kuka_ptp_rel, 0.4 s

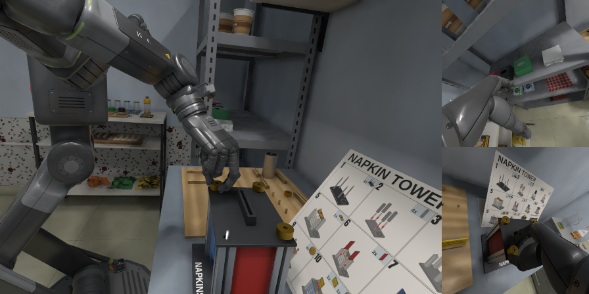R joints 48 116 -62 143 52 -74 104, 248 -479 189, 1 -1 -100, 51 -86 1, 16, tips 15 32 124, 24 62 125, 6 64 125, -10 43 56, -22 42 51. L joints -5 89 48 116 92 -95 25, 339 426 400, 0 0 -100, -100 0 0, 96, tips 15 12 123, 21 -106 124, 4 -106 125, -13 -107 122, -28 -104 102. Torso joints 336. Base. Camera 39 -859 399, 46 83 -30, 88 -46 9

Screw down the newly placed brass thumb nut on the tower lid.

R: PTP_REL {A1 0.09, A2 0.32, A3 0.04, A4 -0.11, A5 0.44, A6 1.18, A7 -1.47}
R: GRIP(22.2)
R: SET_thumb({thumb_x -2.8, thumb_y -31.3, thumb_z 11.4})
R: SET_index({index_x 3.4, index_y 17.5, index_z 5.1})
R: SET_middle({middle_x 0.9, middle_y 17.1, middle_z 6.5})
L: PTP_REL {A1 -0.04, A2 0.04, A3 -0.04, A4 -0.06, A5 0.00, A6 0.07, A7 -0.02}
